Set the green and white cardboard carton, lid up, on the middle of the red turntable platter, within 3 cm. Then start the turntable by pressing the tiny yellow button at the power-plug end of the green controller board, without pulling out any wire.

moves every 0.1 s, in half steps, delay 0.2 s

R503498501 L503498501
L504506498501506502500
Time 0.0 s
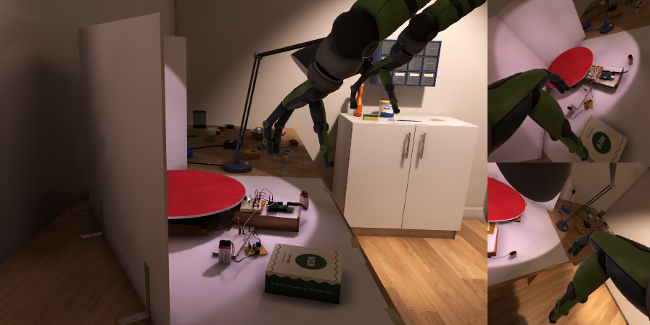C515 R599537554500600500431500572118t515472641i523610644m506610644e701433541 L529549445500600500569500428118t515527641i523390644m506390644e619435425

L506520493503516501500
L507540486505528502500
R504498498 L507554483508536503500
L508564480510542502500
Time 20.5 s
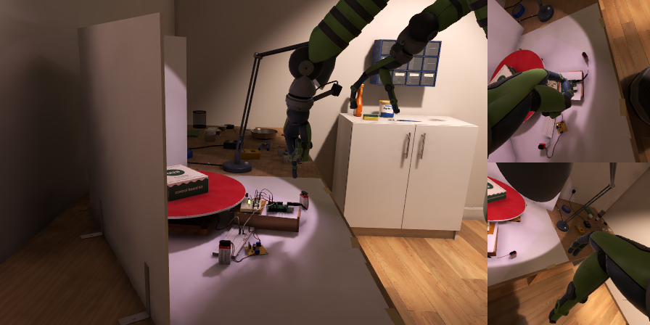C515 R599537553500600500431500572118t515472641i523610644m506610644e701433541 L538568486515592462532460414000t535409608i530381644m505470568e599442458

hold
hold
hold
hold
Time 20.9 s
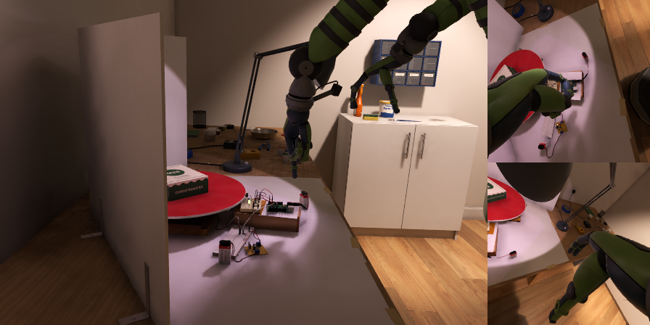C515 R599537553500600500431500572118t515472641i523610644m506610644e701433541 L538568486515591462532460414000t535409608i530381644m505470568e599442458

done
